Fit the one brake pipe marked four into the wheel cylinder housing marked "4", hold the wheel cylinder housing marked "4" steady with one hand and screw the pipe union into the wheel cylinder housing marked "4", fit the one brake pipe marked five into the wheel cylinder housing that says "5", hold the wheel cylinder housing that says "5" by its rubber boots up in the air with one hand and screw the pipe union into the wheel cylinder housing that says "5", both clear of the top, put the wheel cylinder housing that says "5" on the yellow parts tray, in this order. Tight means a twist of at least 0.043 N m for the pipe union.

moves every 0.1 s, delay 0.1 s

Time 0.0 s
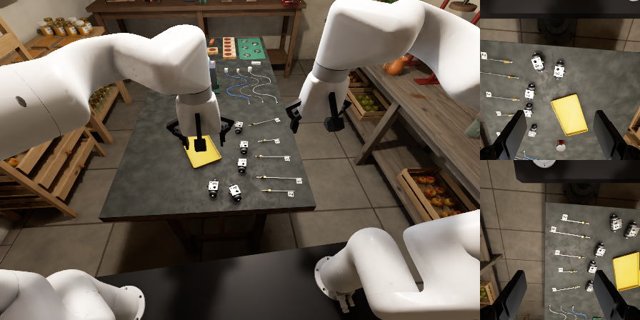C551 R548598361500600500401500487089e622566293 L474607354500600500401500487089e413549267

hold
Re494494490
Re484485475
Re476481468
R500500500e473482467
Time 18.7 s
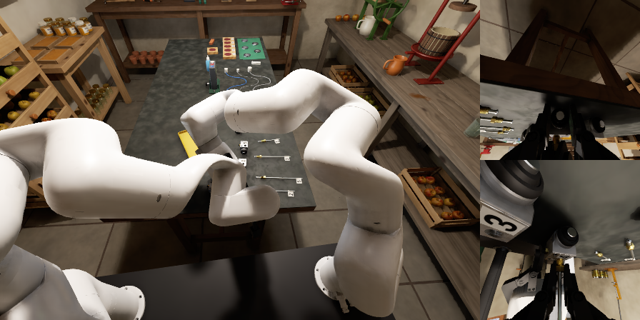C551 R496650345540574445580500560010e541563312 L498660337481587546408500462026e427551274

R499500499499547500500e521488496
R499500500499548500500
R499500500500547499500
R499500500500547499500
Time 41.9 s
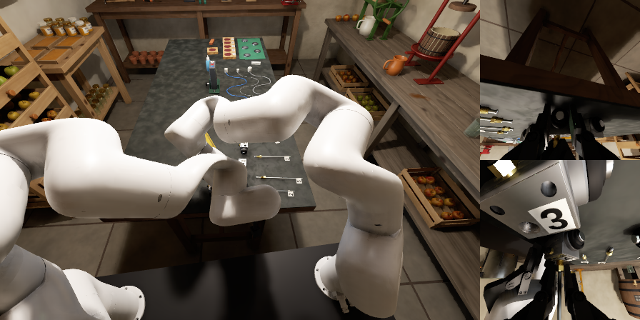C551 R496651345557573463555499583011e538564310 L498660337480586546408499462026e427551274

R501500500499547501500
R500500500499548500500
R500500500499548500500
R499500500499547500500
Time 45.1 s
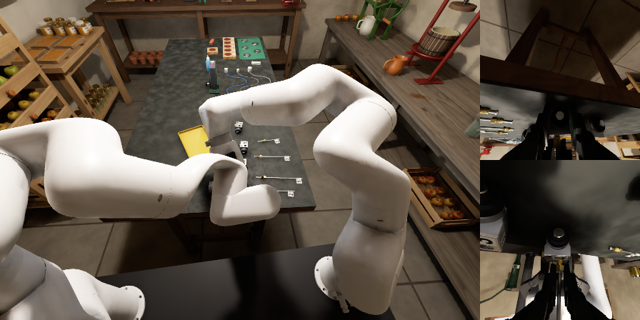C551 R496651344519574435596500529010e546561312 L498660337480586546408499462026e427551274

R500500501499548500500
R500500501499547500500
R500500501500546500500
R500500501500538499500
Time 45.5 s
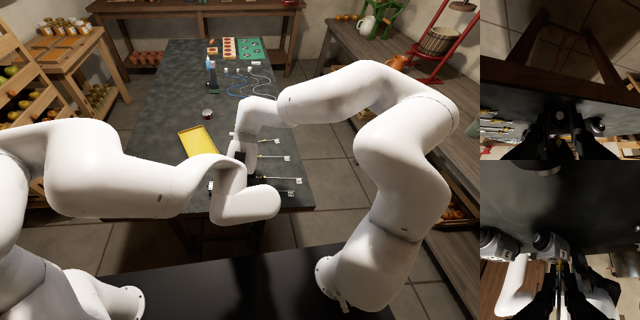C551 R496651344473573437592501461010e560553304 L498660338480586546408499462026e427551274

R500500501500526499510
R500500501500503499500
R501500500501481499500
R499501499502461499500
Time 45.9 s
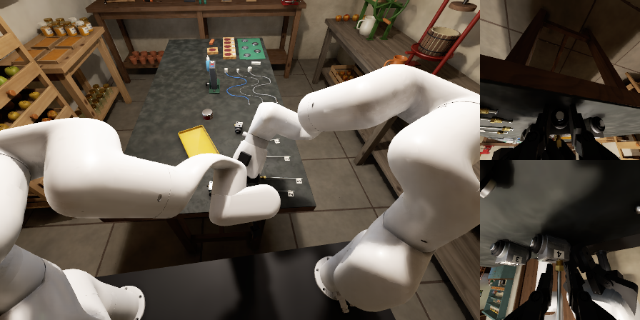C551 R496651345468574440588500453021e562552301 L498660337480586546408500462026e427551274

R500500498503449499500e461518525
R500500499502444499500
R501500499501442499500
R501501500500441499500
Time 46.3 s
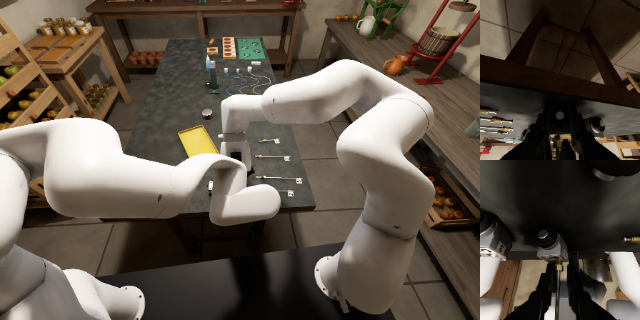C551 R497651344518576438596500529021e547559310 L498660337480586546408500461026e427551274

R500500500499442498500
R500499501499443498500
R499500501499444497500
R499499501500453497500
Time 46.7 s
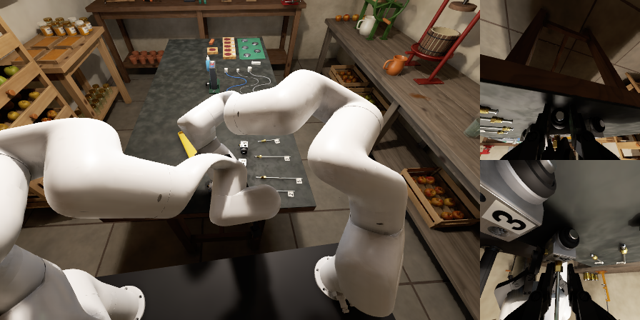C551 R497651345560575471544500590021e539563308 L498660338480586546408500461026e427551274

R498500500500466498500
R500499501500481499500
hold
hold
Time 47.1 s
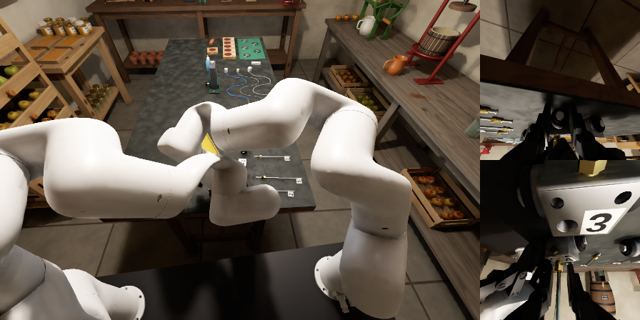C551 R497651345567573491514500599021e538562305 L498660338480586546408500462026e427551274

R500501498501509499480
R500501498501520498500
R502501500500533500500
R501500500499542502500
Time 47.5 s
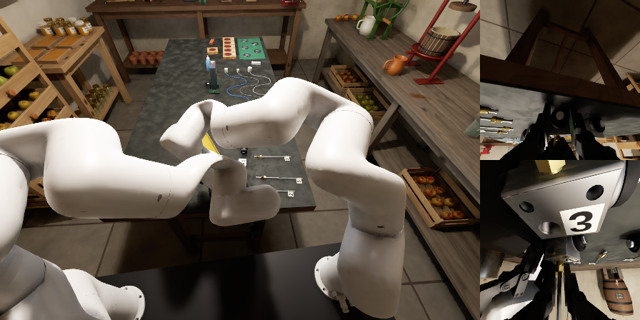C551 R497651344563573474540499592011e538564308 L498660337480586546408500462026e427551274

R501500500499547502500
R500500500499548501500e513496508
R500500500499548500500
R500500500499548500500
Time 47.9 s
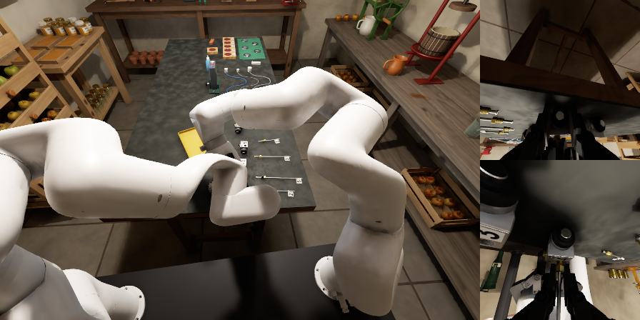C551 R496651344530573439589501545010e543562312 L498660337480586546407499462026e427551274

R500500500500547500500
R500500501500547499500
R500500501499548499500
R500500501499546500500
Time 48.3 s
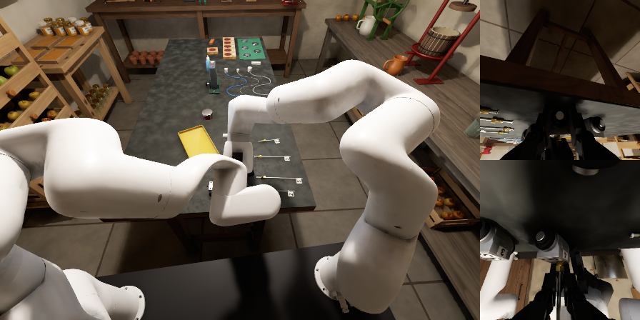C551 R496651344484573434597500477010e556555306 L498660337480586546408500462026e427551274

R501500501499538500500
R501500501499526499510
R501500501500504499500
R502500500502482498500
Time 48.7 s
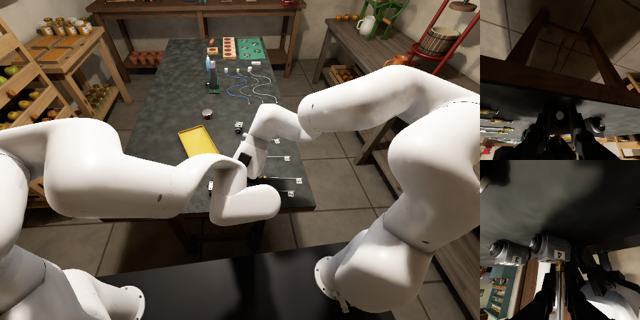C551 R496651345462573443583500445020e564551300 L498660338480586546408500462026e427551274

R500500499503461498500
R500500499502448499500
R500501500501443499500
R501501499501443499500
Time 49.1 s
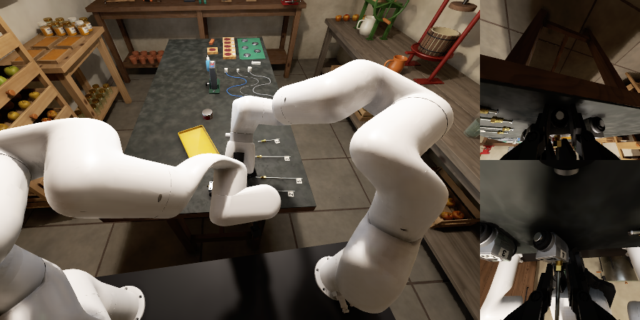C551 R497651344505575435600500508021e551558309 L498660337480586546408500461026e427551274

R500500500500442499500e466518506
R500500500499441499500
R500500501499442498500
R499499501500445497500
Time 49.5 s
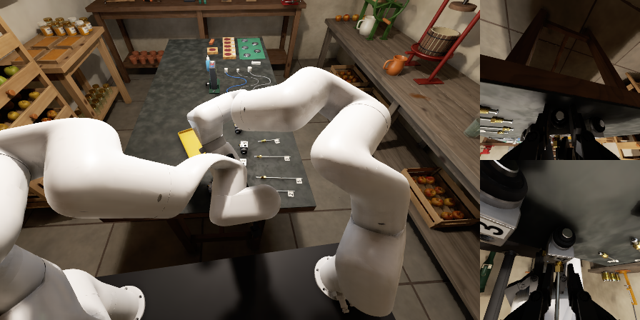C551 R497651345552575460560500580021e540563309 L498660337480586546408500462026e427551274

R499499500500454497500
R499499500500465498500
R500500502500481499500
R498500499500494499480
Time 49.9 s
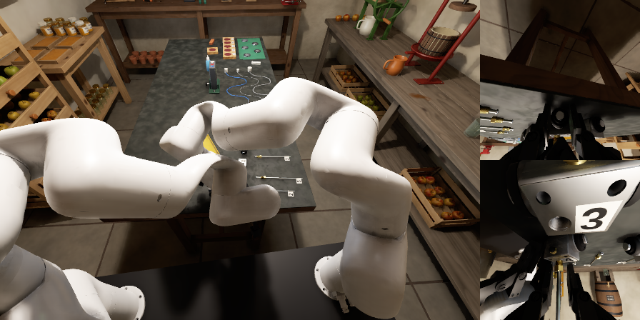C551 R497651345567573490514500599021e538562305 L498660338481586546408500462026e427551274

R500500500501508498500
R500500499501520499500
R501501500500533500500
R501501500499542502500
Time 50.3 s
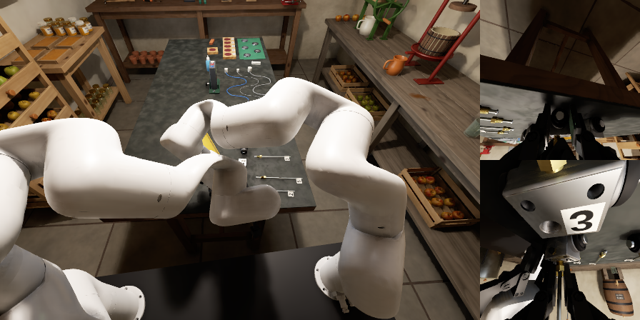C551 R497651345563573474540499592010e537564308 L498660337480586546408500462026e427551274

R501501500499547502500
R501501500499548501500
R500501500499548500500
R500501500499547499500
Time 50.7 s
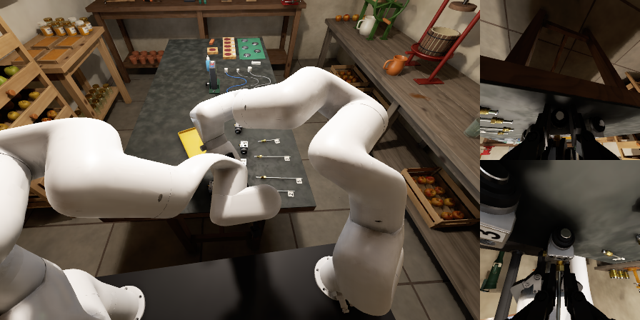C551 R496651344530573439589501546010e543562313 L498660337480586546408499462026e427551274

R500501500499548499500
R500501500500547500500
R500501500500547500500
R500501501499546499500
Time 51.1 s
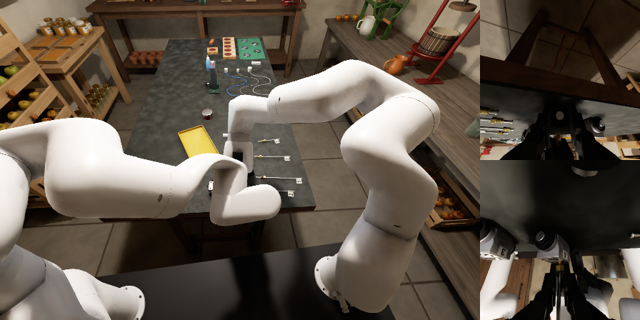C551 R496651344484573434597501477010e556555307 L498660338480586546408499462026e427551274

R501501501499538499500
R501501501500525499510
R501501500501503499500
R501500500501482498500
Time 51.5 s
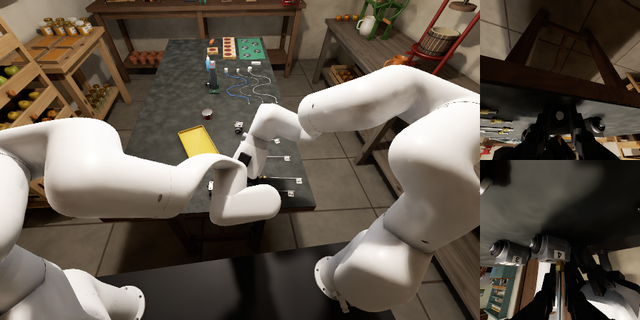C551 R496651345462573443584500445020e564551300 L498660338480586546408499462026e427551274

R499500499502462498500
R501500499502449499500e461518525
R500500499502443499500
R500500499501442499500
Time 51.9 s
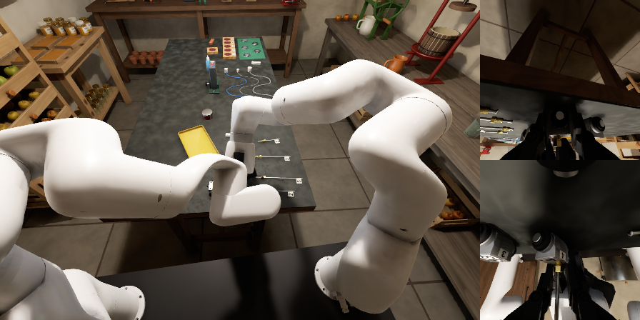C551 R497651344505576435600500508021e550558309 L498660338480586546408500461026e427551274

R500500500500441499500
R500501500499442499500
R500500501499442498500
R500500501499444497500
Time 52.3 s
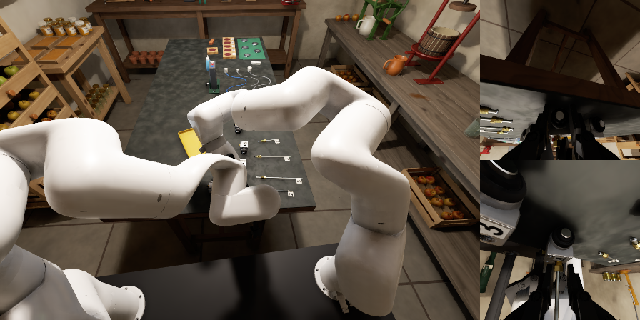C551 R497651345553575460561500580021e540563310 L498660337480586546408500461026e427551274

R499499500500454497500
R499499500500465498500
R499500500500481499500
hold
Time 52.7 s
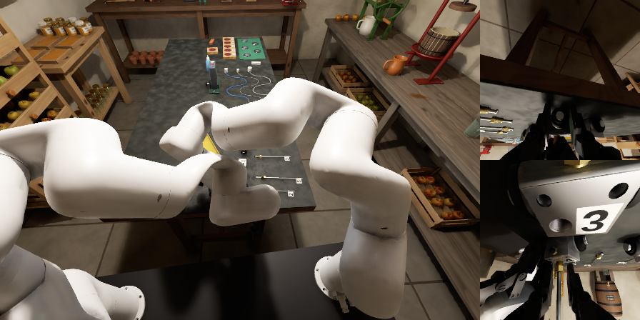C551 R497651345567573490514500599021e538562305 L498660338480586546408500461026e427551274

hold
hold
R500500499501509499480
R500499499501520498500
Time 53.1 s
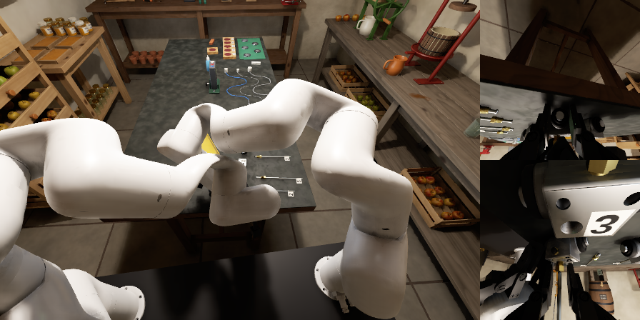C551 R496651344567573489518499598019e538562305 L498660338480586546408500462026e427551274

R501500501500532500500
R501500500499540502500
R501500500499544502500e507501513
R500500500499545501500e511498509
